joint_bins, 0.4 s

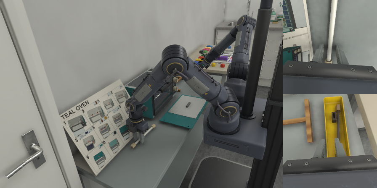R joints 83 25 35 105 17 12 -72, 412 -557 42, 61 -10 -78, -12 -99 4, 25. L joints 30 33 8 102 -34 42 -93, 431 376 -15, 0 0 -100, -100 8 0, 32. Torso joints 442. Base. Camera -62 1040 667, 50 -74 -45, -85 -52 -9

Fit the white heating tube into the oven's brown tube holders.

112 105 126 165 107 129 118 59 127 128 127 128 128 129 129 0 128 128 128 128
